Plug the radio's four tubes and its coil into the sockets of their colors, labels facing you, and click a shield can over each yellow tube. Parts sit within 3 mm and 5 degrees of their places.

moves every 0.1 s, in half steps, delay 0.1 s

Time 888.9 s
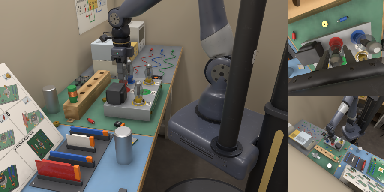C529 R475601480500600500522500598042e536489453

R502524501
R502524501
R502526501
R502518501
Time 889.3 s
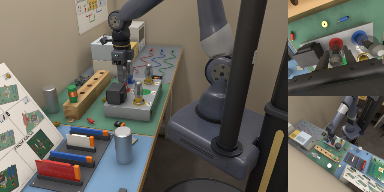C529 R475604480499600500521500598042e534490454

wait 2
R502512501
R502508501
R503502499
R503496499
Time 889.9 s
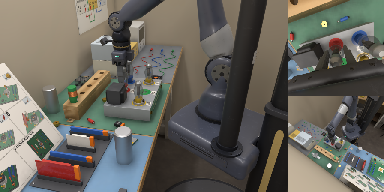C529 R475604480499600500521500598042e534490454

hold
hold
R502496501501502498514
hold
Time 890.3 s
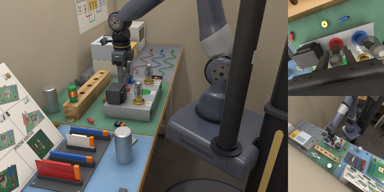C529 R475604480499600500521500598042e534490454

hold
R503498499
hold
hold
hold
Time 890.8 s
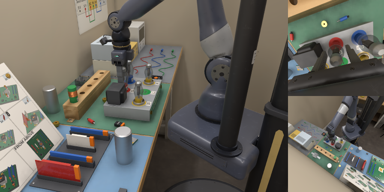C529 R475603480500600500522499598056e534490454

R502484501
R502466501
R502438501
R502418501499500502489
R497414496
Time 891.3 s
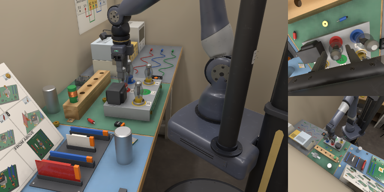C529 R475596480500600501522499598056e538488452

R487424491500498500500
R464456479501490498500
R441488467500482500500
R423508458498476499500
